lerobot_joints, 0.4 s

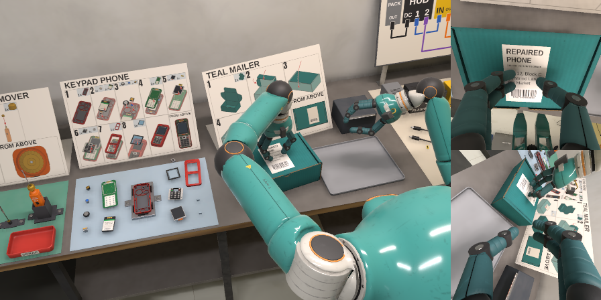R joints 41 25 15 112 68 -98 -8, 514 -170 185, 41 72 -56, 57 28 78, 22, tips 0 -20 145, 12 19 147, -12 19 147. L joints 99 31 -76 64 -91 86 -39, 579 47 101, 4 0 -100, -5 -100 -1, 33, tips 0 26 145, 12 -25 146, -12 -25 146. Torso joints 462. Base. Camera -320 522 1096, 68 -23 -69, -38 -92 -6
{"right_j1.pos": 41.4, "right_j2.pos": 24.6, "right_j3.pos": 15.4, "right_j4.pos": 112.5, "right_j5.pos": 67.9, "right_j6.pos": -98.1, "right_j7.pos": -8.4, "right_grip.pos": 18, "right_thumb_x.pos": 0.0, "right_thumb_y.pos": -20.4, "right_thumb_z.pos": 145.5, "right_index_x.pos": 11.5, "right_index_y.pos": 19.0, "right_index_z.pos": 146.8, "right_middle_x.pos": -11.5, "right_middle_y.pos": 19.2, "right_middle_z.pos": 146.9, "left_j1.pos": 99.2, "left_j2.pos": 31.2, "left_j3.pos": -75.8, "left_j4.pos": 64.0, "left_j5.pos": -90.8, "left_j6.pos": 86.0, "left_j7.pos": -39.2, "left_grip.pos": 26, "left_thumb_x.pos": 0.0, "left_thumb_y.pos": 25.6, "left_thumb_z.pos": 145.4, "left_index_x.pos": 11.5, "left_index_y.pos": -24.7, "left_index_z.pos": 146.3, "left_middle_x.pos": -11.5, "left_middle_y.pos": -24.8, "left_middle_z.pos": 146.4, "t1.pos": 462.2, "forward.pos": 0.0, "left.pos": 0.0, "turn_left.pos": 0.0}

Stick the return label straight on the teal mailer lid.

{"right_j1.pos": 41.1, "right_j2.pos": 30.6, "right_j3.pos": 16.1, "right_j4.pos": 108.2, "right_j5.pos": 75.0, "right_j6.pos": -96.8, "right_j7.pos": -11.6, "right_grip.pos": 18, "right_thumb_x.pos": 0.0, "right_thumb_y.pos": -19.9, "right_thumb_z.pos": 145.6, "right_index_x.pos": 11.5, "right_index_y.pos": 19.1, "right_index_z.pos": 146.8, "right_middle_x.pos": -11.5, "right_middle_y.pos": 19.7, "right_middle_z.pos": 146.8, "left_j1.pos": 98.6, "left_j2.pos": 30.6, "left_j3.pos": -76.0, "left_j4.pos": 63.1, "left_j5.pos": -91.1, "left_j6.pos": 85.4, "left_j7.pos": -39.7, "left_grip.pos": 27, "left_thumb_x.pos": 0.0, "left_thumb_y.pos": 25.3, "left_thumb_z.pos": 145.3, "left_index_x.pos": 11.5, "left_index_y.pos": -24.7, "left_index_z.pos": 146.2, "left_middle_x.pos": -11.5, "left_middle_y.pos": -24.6, "left_middle_z.pos": 146.2, "t1.pos": 461.8, "forward.pos": 0.0, "left.pos": -0.1, "turn_left.pos": 0.0}
